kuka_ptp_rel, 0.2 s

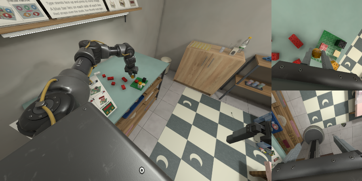R joints 127 30 -87 138 -79 37 -158, 349 -154 352, 0 0 -100, 0 -100 0, 110. L joints 91 53 -104 74 -65 -9 -45, 623 534 95, 28 12 -95, 41 -91 1, 30. Torso joints 742. Base. Head 40 47. Camera 111 75 639, 52 43 -74, 64 -77 1

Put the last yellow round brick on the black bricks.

R: PTP_REL {A1 0.00, A2 0.00, A3 -0.03, A4 -0.07, A5 -0.03, A6 0.00, A7 -0.09}
L: PTP_REL {A1 -0.15, A2 -7.10, A3 -1.11, A4 -6.73, A5 2.60, A6 1.62, A7 -5.39}
L: GRIP(0.0)
